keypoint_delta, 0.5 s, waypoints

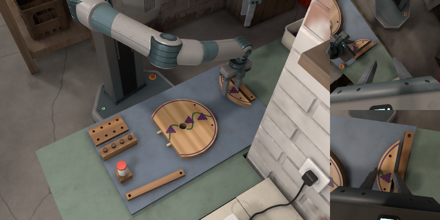R 285 1158 932, 0 100 0, 87 0 50, 55. L 338 927 1142, 0 100 0, -7 0 100, 61. Base. Camera 1966, 0 81 58, 100 1 0

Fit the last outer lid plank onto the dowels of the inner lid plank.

R492411482508499506490499496 L487526455474499491483499501 B500500500
